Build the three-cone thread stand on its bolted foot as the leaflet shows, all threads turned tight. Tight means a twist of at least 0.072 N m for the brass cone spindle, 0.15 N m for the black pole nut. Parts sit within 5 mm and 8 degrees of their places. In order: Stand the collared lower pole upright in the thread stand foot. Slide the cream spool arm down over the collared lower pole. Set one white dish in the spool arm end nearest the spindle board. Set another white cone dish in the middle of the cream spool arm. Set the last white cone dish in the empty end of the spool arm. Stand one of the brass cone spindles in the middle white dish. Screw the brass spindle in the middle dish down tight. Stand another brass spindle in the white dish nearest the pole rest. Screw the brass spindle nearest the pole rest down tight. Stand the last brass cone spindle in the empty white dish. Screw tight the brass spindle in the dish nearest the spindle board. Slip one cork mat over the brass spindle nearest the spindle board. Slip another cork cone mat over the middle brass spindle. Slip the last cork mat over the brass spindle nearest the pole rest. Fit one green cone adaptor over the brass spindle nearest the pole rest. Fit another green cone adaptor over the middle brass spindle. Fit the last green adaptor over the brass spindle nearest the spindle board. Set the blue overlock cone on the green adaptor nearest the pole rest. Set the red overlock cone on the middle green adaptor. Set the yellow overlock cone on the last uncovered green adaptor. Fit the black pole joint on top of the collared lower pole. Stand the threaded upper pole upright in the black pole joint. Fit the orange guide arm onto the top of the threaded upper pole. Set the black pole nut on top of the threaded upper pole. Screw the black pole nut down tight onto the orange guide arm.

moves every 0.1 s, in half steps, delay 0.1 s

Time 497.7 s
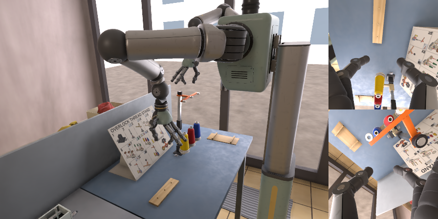C519 R534567563496600501408497460040t500470645i523599632m500528646r477601630e590472603 L493614471501600499415501552054t500537645i523398629m500465647r477397629e462506414

R524494523i500503497
R508498505r500501500
hold
hold
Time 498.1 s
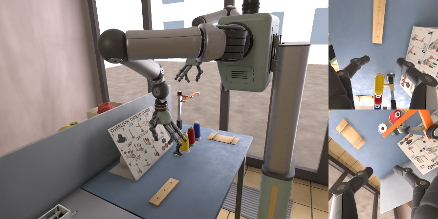C519 R538566568497600502408498460040t500470645i523602629m500528646r477603629e600474606 L493614471501600499415501552054t500537645i523398629m500465647r477397629e462506415

hold
hold
hold
hold
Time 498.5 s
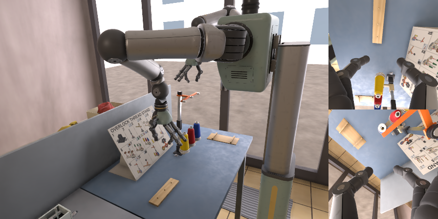C519 R538566568497600502408498460040t500470645i523602629m500528646r477603629e599474606 L493614471501600499415501552054t500537645i523398629m500465647r477397629e462506415

hold
hold
hold
hold
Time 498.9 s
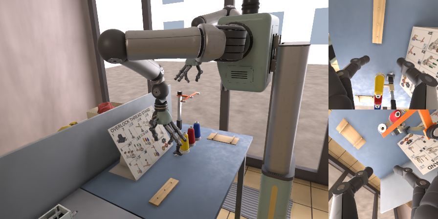C519 R538566568497600502408498460040t500470645i523602629m500528646r477603629e599474606 L493614471501600499415501552054t500537645i523398629m500465647r477397629e462506415

hold
hold
hold
hold
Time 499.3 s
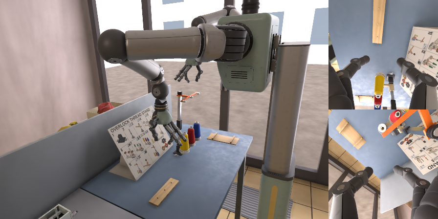C519 R538566568497600502408498460040t500470645i523602629m500528646r477603629e599474606 L493614471501600499415501552054t500537645i523398629m500465647r477397629e462506415

done
